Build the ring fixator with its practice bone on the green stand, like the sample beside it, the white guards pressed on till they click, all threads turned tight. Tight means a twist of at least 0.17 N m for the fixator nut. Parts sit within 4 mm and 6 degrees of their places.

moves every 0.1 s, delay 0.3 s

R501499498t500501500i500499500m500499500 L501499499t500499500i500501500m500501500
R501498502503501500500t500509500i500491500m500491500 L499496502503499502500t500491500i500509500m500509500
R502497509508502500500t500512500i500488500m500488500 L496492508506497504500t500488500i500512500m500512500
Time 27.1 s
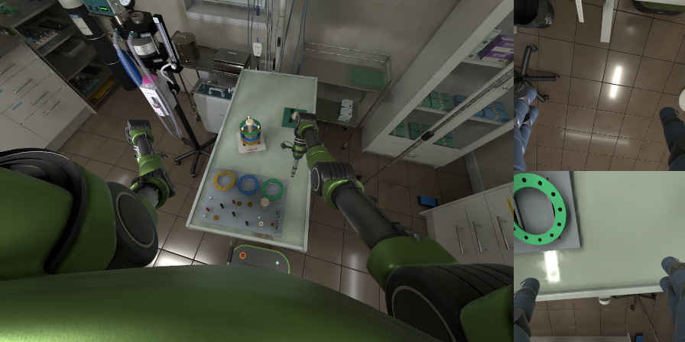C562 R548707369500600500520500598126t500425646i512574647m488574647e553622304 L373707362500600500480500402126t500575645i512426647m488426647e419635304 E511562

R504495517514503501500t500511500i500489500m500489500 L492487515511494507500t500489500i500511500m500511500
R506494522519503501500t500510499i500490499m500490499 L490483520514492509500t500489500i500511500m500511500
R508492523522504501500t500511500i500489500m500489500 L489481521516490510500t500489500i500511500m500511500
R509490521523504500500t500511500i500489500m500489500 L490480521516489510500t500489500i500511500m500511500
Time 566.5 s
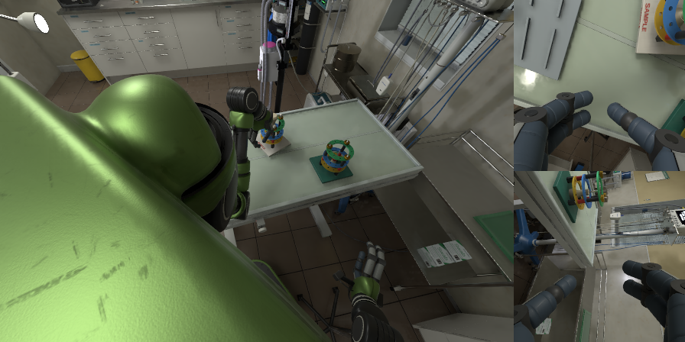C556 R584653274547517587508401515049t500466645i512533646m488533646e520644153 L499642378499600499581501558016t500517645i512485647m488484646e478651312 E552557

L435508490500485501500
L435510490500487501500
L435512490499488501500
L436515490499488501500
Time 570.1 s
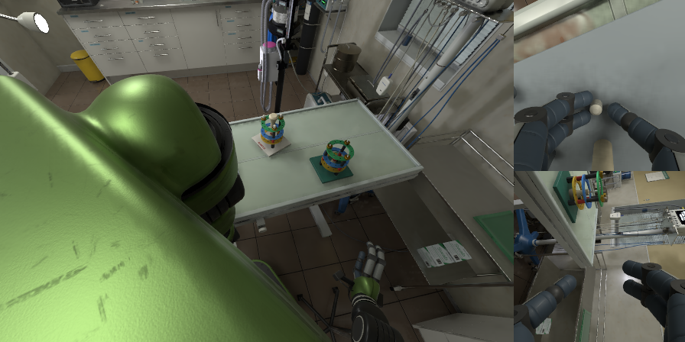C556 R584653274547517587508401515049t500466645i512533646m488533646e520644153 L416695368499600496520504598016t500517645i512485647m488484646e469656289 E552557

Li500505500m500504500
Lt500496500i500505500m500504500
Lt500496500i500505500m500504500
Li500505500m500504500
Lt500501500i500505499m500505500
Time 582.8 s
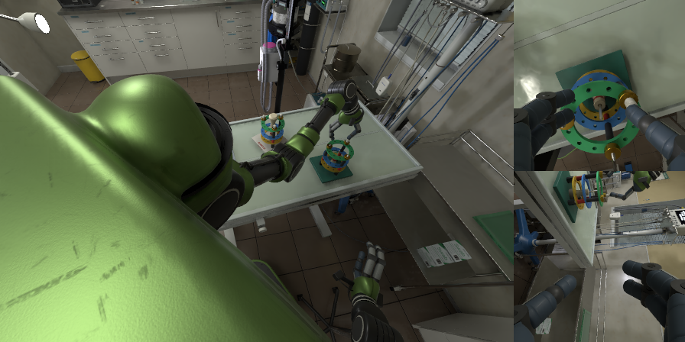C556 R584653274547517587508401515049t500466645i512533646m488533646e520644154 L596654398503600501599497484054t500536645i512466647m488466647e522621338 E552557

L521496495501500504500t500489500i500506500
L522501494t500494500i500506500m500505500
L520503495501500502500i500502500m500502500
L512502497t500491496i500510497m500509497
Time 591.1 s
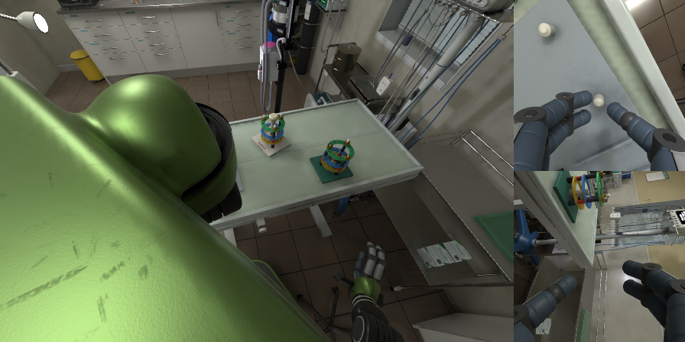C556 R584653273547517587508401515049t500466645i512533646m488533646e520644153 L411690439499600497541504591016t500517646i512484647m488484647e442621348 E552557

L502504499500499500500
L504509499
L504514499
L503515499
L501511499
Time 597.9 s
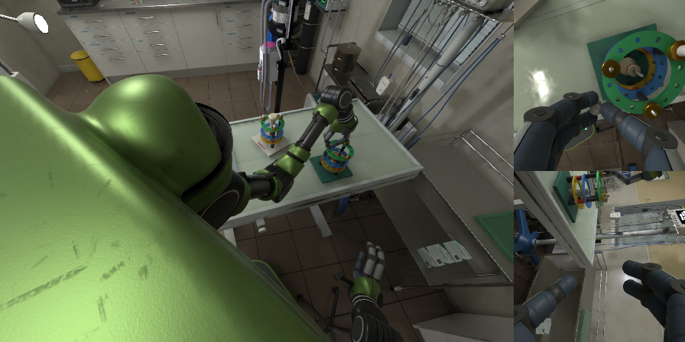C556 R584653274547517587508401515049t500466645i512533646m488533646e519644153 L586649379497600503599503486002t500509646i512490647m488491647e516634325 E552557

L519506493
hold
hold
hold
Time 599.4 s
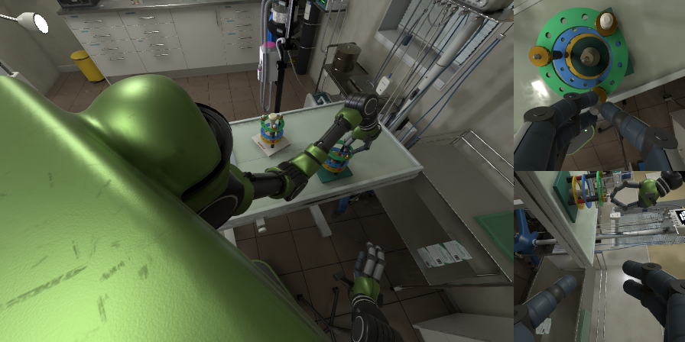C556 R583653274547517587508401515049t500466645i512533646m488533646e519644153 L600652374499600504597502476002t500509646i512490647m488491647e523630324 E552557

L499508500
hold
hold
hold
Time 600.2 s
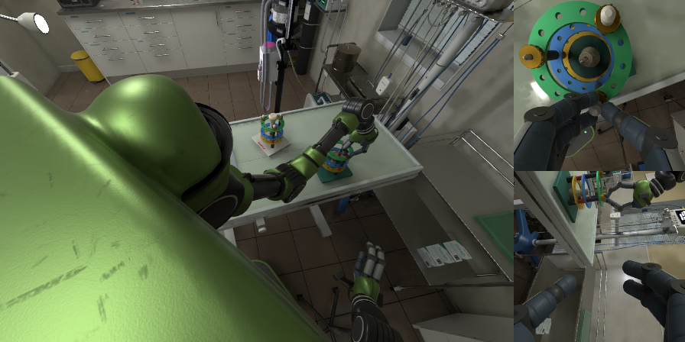C556 R584653274547517587508401515049t500466645i512533646m488533646e519644153 L600656374499600505597502476001t500509646i512491647m488492647e522632323 E552557

hold
hold
hold
hold
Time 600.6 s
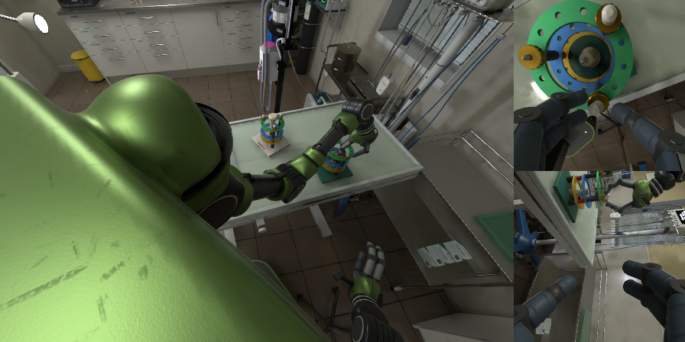C556 R583653274547517587509401515049t500466645i512533646m488533646e519644153 L600657374499600504597502476042t500530646i512471647m488472647e522632323 E552557

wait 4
L499494499
L499486499
L494482501
L487485503499501500500
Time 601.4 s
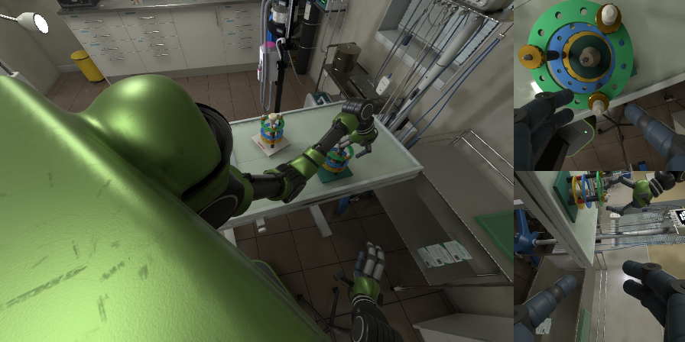C556 R583653274547517587509401515049t500466645i512533646m488533646e519644153 L600657374499600504597502476054t500536646i512465647m488465647e522632323 E552557

L479492505497501500500
L475497506497500499500
L477501505497500499500
L482503504
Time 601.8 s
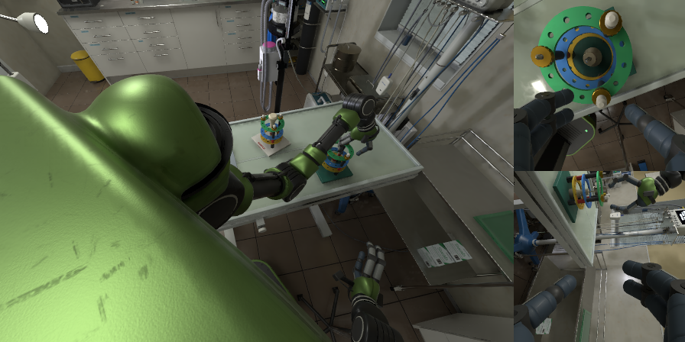C556 R583653274547517587509401515049t500466645i512533646m488533646e519644153 L597652374499600504597502475055t500536646i512465647m488465647e521631325 E552557

L489504501
L495502500499500500500
hold
hold
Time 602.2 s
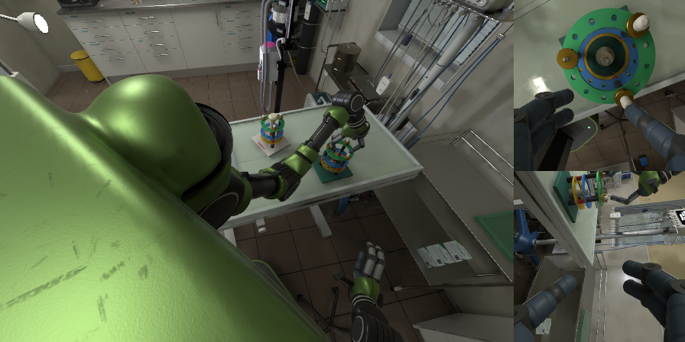C556 R584653273547517587508401515049t500466645i512533646m488533646e519644153 L590652376500600501597501475055t500536646i512465647m488465647e518633325 E552557

hold
hold
hold
L501499499
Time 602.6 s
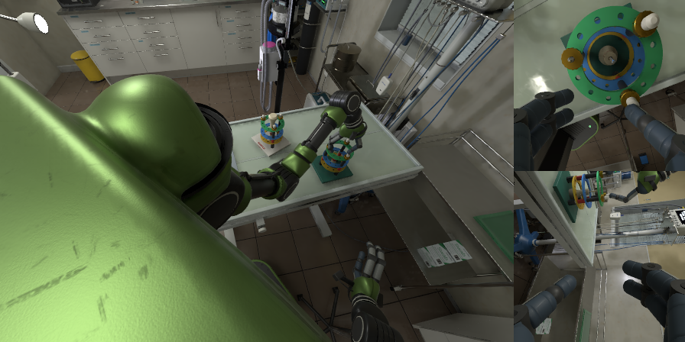C556 R583653274547517587508401515049t500466645i512533646m488533646e519644153 L590653376500600500597500475055t500536646i512465647m488465647e517633325 E552557

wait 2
L499501500
L499503500
L497512499
L496521498
L495522498
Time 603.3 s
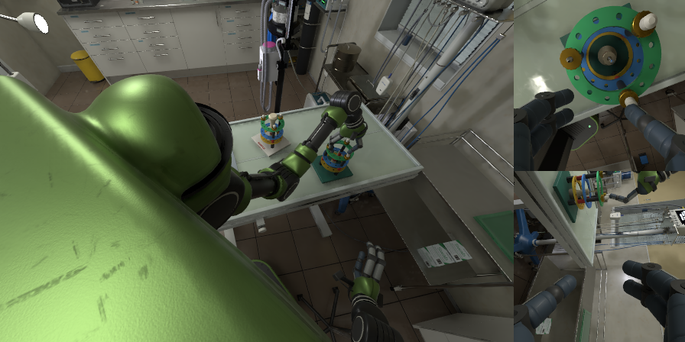C556 R583653274547517587509401515049t500466645i512533646m488533646e519644153 L590653376500600500597500475055t500536646i512465647m488465647e518633325 E552557

L495521499500500502500
Lt500501502
L498517500
L499508500
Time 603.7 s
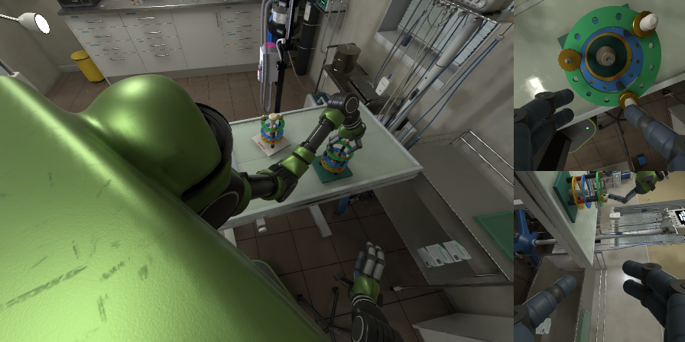C556 R584653274547517587508401515049t500466645i512533646m488533646e520644154 L591654377503600501597497475054t500535644i512465647m488465647e517635326 E552557

L501499500t500497502i500504500m500505500
L505494499t500489502i500512500m500512500
L510491497t500489501i500512500m500512500
L516494495501500504500t500488500i500513500m500513500
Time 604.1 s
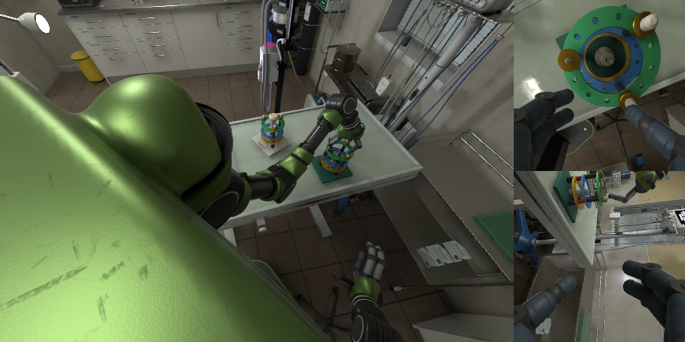C556 R584653274547517587508401515049t500466645i512533646m488533646e520644154 L590654377504600500597496475054t500536645i512465647m488465647e517635326 E552557

L521497493501500504500t500496499i500502499m500502499
L522501493t500487496i500509497m500509497
L520502494501500502500t500496500i500504500m500504500
L512502496t500496501
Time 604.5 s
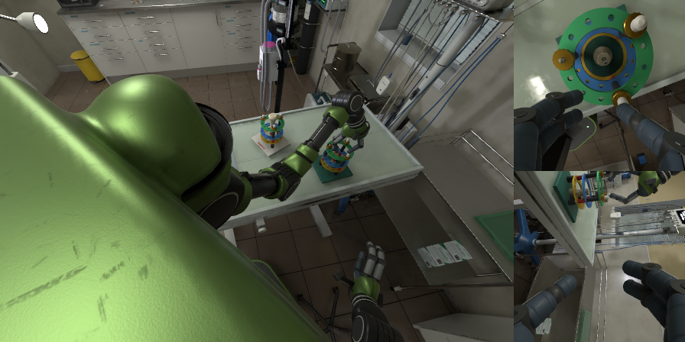C556 R584653273547517587509401515049t500466645i512533646m488533646e519644153 L593652375500600500597500475033t500526646i512476647m488476647e519632325 E552557

Lt500500501i500502501m500502501
Lt500488496i500508497m500508497
L499499500t500474487i500520492m500520492
Lt500495498i500504499m500504499
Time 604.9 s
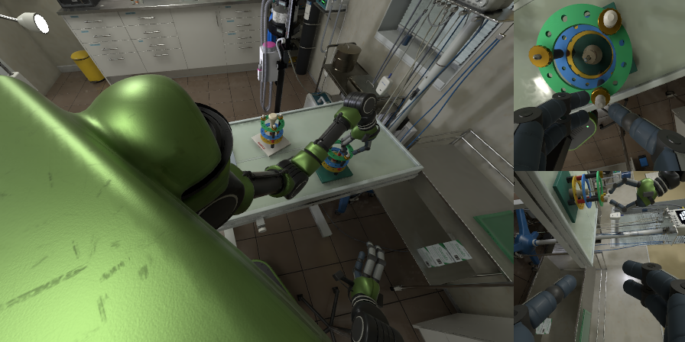C556 R583653274547517587509401515049t500466645i512533646m488533646e519644153 L600653374496600501597504475020t500519645i512482647m488482647e524629325 E552557

Lt500509504i500495503m500494503
L500504499
L500508499
L499511499
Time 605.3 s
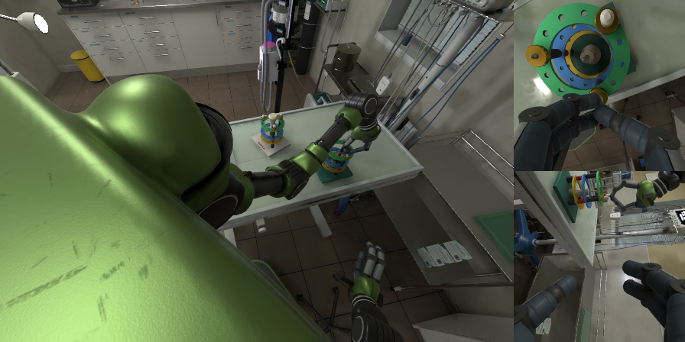C556 R583653274547517587508401515049t500466645i512533646m488533646e519644153 L600653374497600501597503475000t500504640i512492643m488493643e524629325 E552557

L499510500m500499500
L499507500
hold
hold
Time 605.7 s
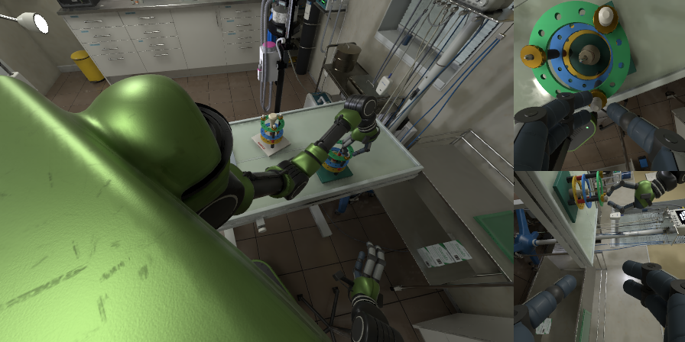C556 R583653274547517587509401515049t500466645i512533646m488533646e519644153 L600656374497600501597503475016t500517645i512484647m488484647e523630325 E552557

Lt500496500i500505500m500504500
Lt500495500m500505500
Lt500495500i500506500m500505500
Lt500495500i500506500m500505500
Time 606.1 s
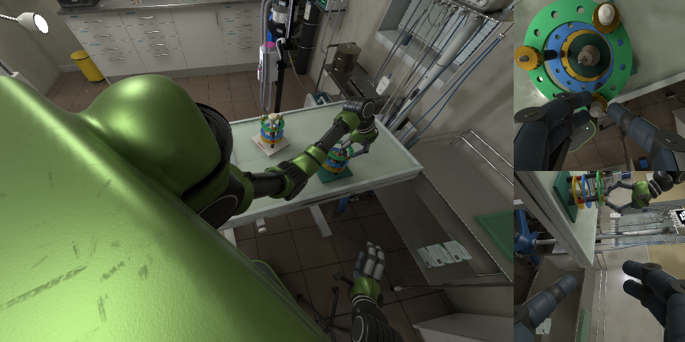C556 R583653274547517587509401515049t500466645i512533646m488533646e519644153 L601657374497600501597503475016t500517646i512484647m488484647e523630324 E552557

Lt500495500i500506500m500501500
Lt500495500i500506500
Lt500498499i500502499m500503499
Lm500504499
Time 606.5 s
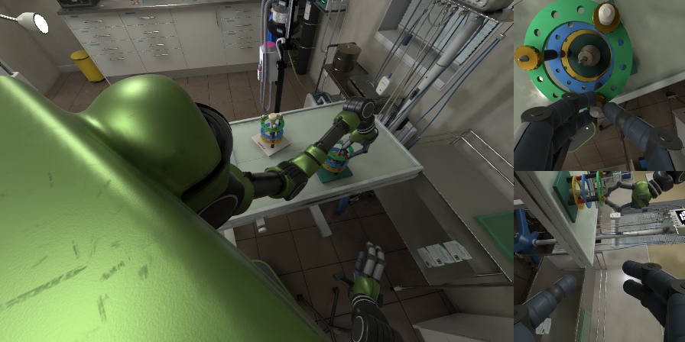C556 R583653274547517587508401515049t500466645i512533646m488533646e519644153 L600657374497600501597503475005t500511646i512491647m488488647e523630324 E552557

Li500500499
L499498499
L499496499
hold
hold
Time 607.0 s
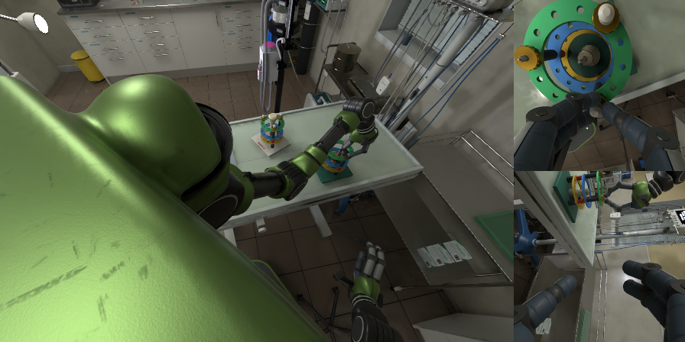C556 R583653274547517587509401515049t500466645i512533646m488533646e519644153 L600657374497600501597503475003t500510646i512493647m488488647e523630324 E552557

hold
L499499499m500502499
L499500499t500499500m500501500
L499501499t500501500i500499500m500499500
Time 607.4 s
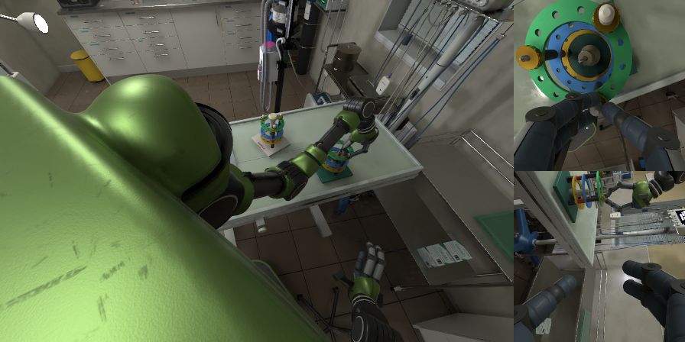C556 R583653273547517587508401515049t500466645i512533646m488533646e519644153 L600657374497600501597503475003t500511646i512492647m488489647e523630324 E552557

Lt500502500i500498500m500497500
Lt500504500i500496500m500496500
L499497499t500505500i500495500m500495500
L499483499t500506500i500490500m500495500
L497468500499499500500t500503500i500494500m500498500
L484462504499496500500i500497500m500500499
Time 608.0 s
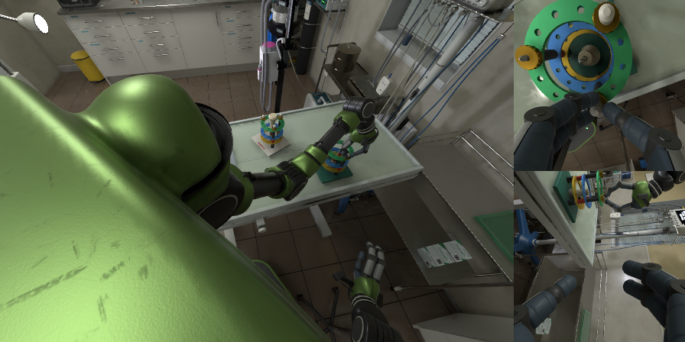C556 R583653274547517587508401515049t500466645i512533646m488533646e519644153 L600657374497600501597503475008t500513646i512490647m488486647e523630324 E552557

L468467508500493500500
L450481512500489500500
L440493515500487500500
L435502517500486500500
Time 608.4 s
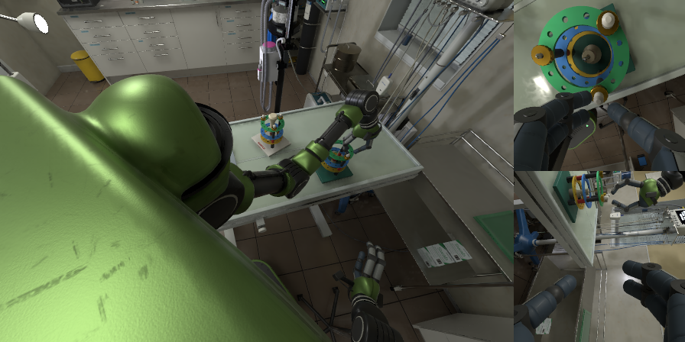C556 R583653274547517587509401515049t500466645i512533646m488533646e519644153 L599649374497600501597503477017t500517646i512484647m488483647e524628326 E552557

L434505517500487501500
L435507516500487501500
L435508516500486501500
L435509516500486500500
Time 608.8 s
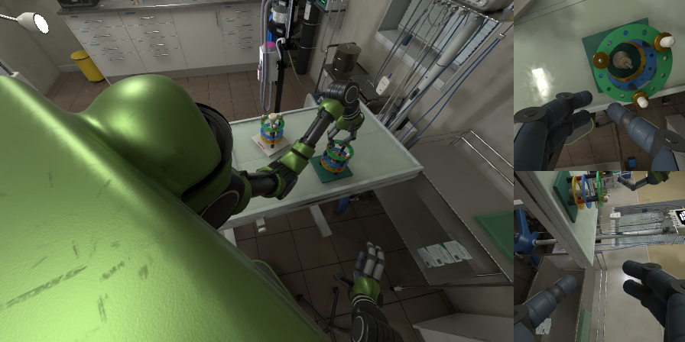C556 R583653273547517587508401515049t500466645i512533646m488533646e519644153 L578645380498600500600503493016t500517646i512484647m488484646e512636326 E552557

L434509517500486500500
L435510516500487501500
L435510516500487501500
L436511516500486501500
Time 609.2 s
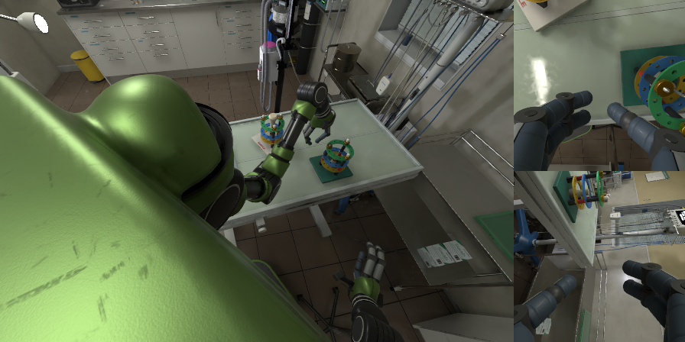C556 R584653274547517587508401515049t500466645i512533646m488533646e519644153 L558648386497600500600503508016t500517646i512484647m488484646e502641325 E552557

L435511516500486500500
L435511516500486500500
L435511516500487501500
L436511516500486501500
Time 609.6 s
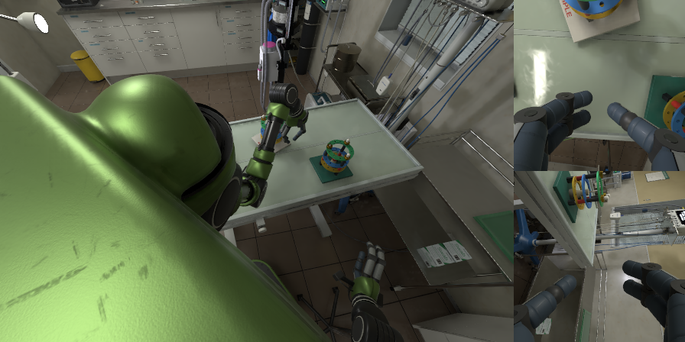C556 R584653274547517587508401515049t500466645i512533646m488533646e519644153 L532652393497600499596503526016t500517646i512484647m488484646e489646323 E552557

L436512516500486501500
L436512516500486501500
L435512516500487501500
L435512516501487500500
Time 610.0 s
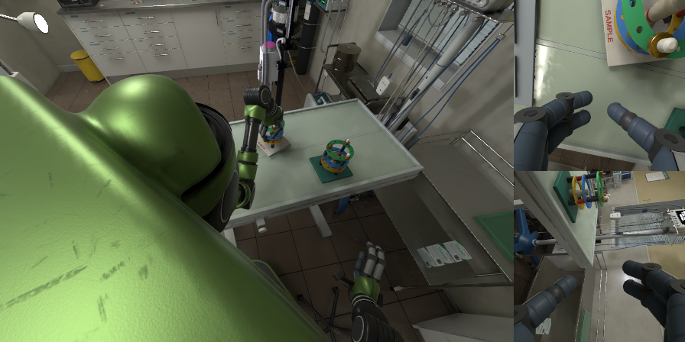C556 R584653274547517587508401515049t500466645i512533646m488533646e520644153 L509656399497600498591503542016t500517646i512484647m488484646e481647322 E552557

L435513516501486500500
L436513516500486501500
L436513516500486501500
L437513515500486501500
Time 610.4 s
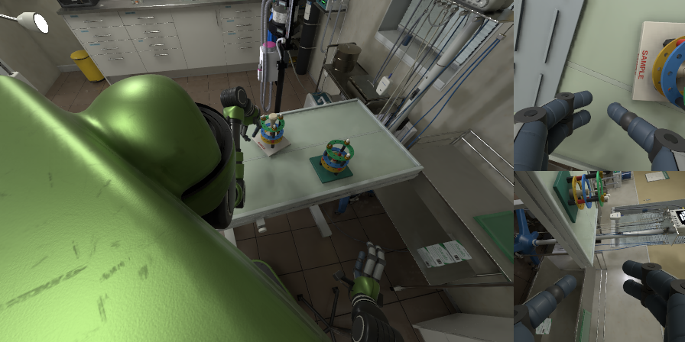C556 R584653274547517587508401515049t500466645i512533646m488533646e520644153 L487661405498600498583503556016t500517646i512484647m488484646e473647322 E552557

L436514515501486500500
L436513516501487501500
L436514516501487501500
L437514516500486501500
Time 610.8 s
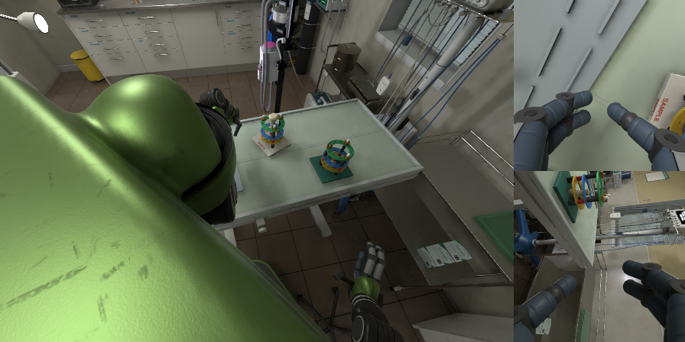C556 R584653274547517587508401515049t500466645i512533646m488533646e520644153 L467665411498600497573504568016t500517646i512484647m488484646e468646324 E552557

L437515515500486500500
L437514515501486500500
L437515515501486501500
L437515515501486501500
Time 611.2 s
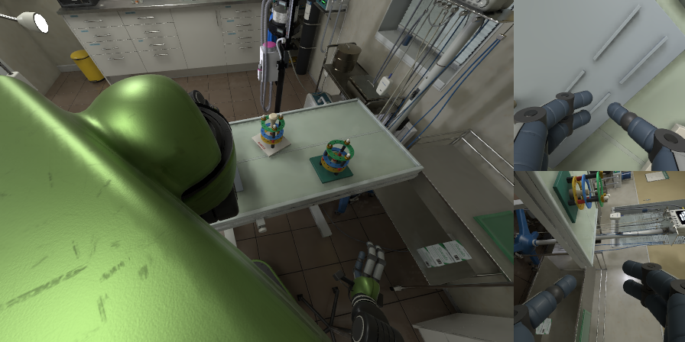C556 R584653274547517587508401515049t500466645i512533646m488533646e520644153 L445671417498600497561504579016t500517646i512484647m488484646e460643328 E552557

L437516516500487501500
L437517516501487501500
L438518516501487501500
L440519515501486501500
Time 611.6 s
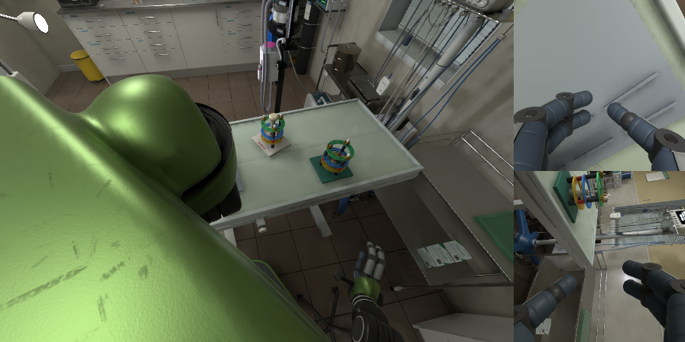C556 R584653274547517587508401515049t500466645i512533646m488533646e520644153 L423677423499600496546504589016t500517646i512484647m488484646e451637333 E552557

L444519514501487501500
L455518511501489501500
L468516508501492501500
L483510504
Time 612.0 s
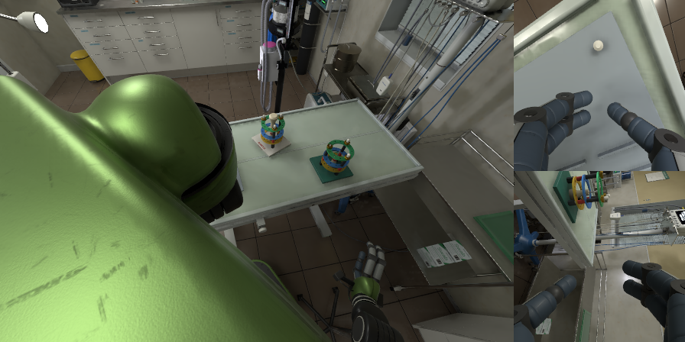C556 R584653273547517587508401515049t500466645i512533646m488533646e520644153 L398684430500600496529504596016t500517646i512484647m488484646e437623343 E552557

hold
hold
L501498499500500500500
hold
